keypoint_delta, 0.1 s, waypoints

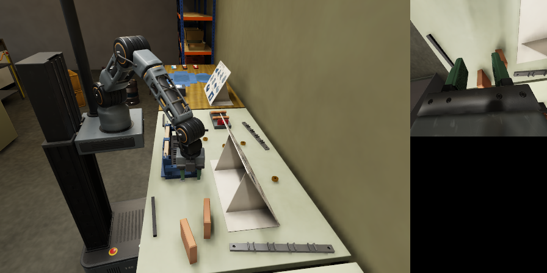R -44 526 616, -1 100 7, 100 1 5, 46. Base. Camera 682, 1 51 86, 100 -2 0

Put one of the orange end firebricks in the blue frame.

R528512456502500493502500491 B500500500
